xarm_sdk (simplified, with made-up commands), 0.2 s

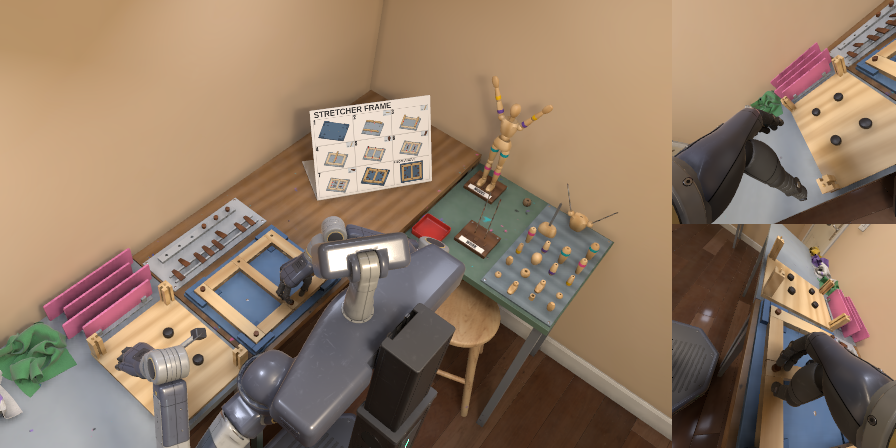R 323 -149 40, 0 3 -100, 35 94 2, 25, tips 15 27 125, 24 67 125, 7 67 125, -10 40 66, -21 39 60. L 347 322 202, 0 0 -100, -100 0 0, 96, tips 15 12 123, 21 -106 124, 4 -106 125, -13 -107 122, -28 -104 102. Base. Camera -335 658 1571, 37 -54 -76, -76 -64 9
right.set_servo_cartesian([323.4, -149.2, 40.0, 178.7, -0.6, 159.6])
right.set_gripper_position(219)
right.move_thumb(15.3, 27.1, 124.5)
right.move_index(23.7, 67.0, 125.4)
right.move_middle(6.5, 66.6, 125.1)
right.move_ring(-10.0, 39.9, 65.7)
right.move_little(-21.1, 39.3, 59.7)
left.set_servo_cartesian([346.8, 321.9, 202.4, 179.9, -0.2, -90.0])
left.set_gripper_position(850)
left.move_thumb(15.0, 12.0, 123.1)
left.move_index(21.1, -105.7, 124.2)
left.move_middle(4.0, -106.2, 125.3)
left.move_ring(-12.5, -106.9, 121.5)
left.move_little(-28.1, -104.4, 102.2)
base.move(0.0, 0.0, 0.0)

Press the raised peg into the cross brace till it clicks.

right.set_servo_cartesian([323.5, -154.1, 37.3, 180.1, -0.4, 159.6])
right.set_gripper_position(215)
right.move_thumb(15.3, 26.7, 124.5)
right.move_index(23.9, 66.3, 125.3)
right.move_middle(6.5, 67.0, 125.1)
right.move_ring(-10.1, 39.9, 65.8)
right.move_little(-21.6, 39.3, 59.1)
left.set_servo_cartesian([347.5, 321.3, 202.7, 179.8, -0.1, -90.0])
